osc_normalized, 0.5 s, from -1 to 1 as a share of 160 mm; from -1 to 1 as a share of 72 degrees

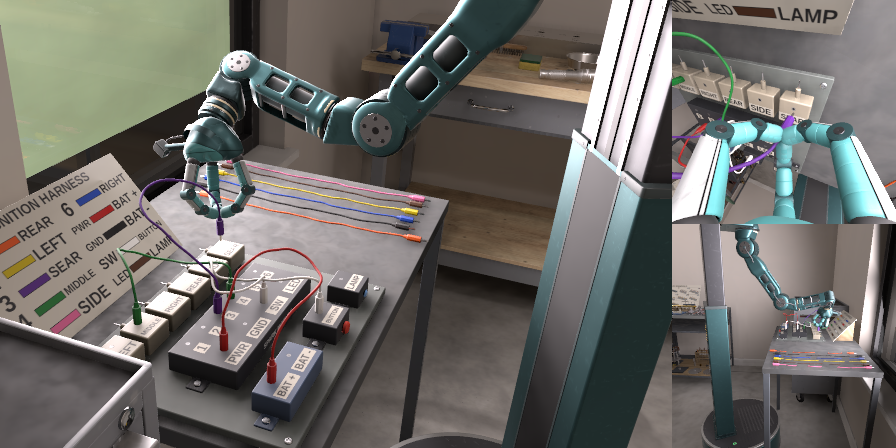R 506 -97 894, -9 39 -91, -76 -62 -19, 0, tips 0 -10 137, 4 2 136, -9 5 137. Base. Camera 434 888 1397, -11 -88 -46, -99 9 6

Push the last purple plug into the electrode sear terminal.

[0.002, 0.014, -0.051, 0.046, 0.008, 0.001, 1.00, 0.000, 0.000, 0.000, 0.000, 0.000, 0.000, 0.000, 0.000, 0.000, 0.000, 0.000, 0.000]
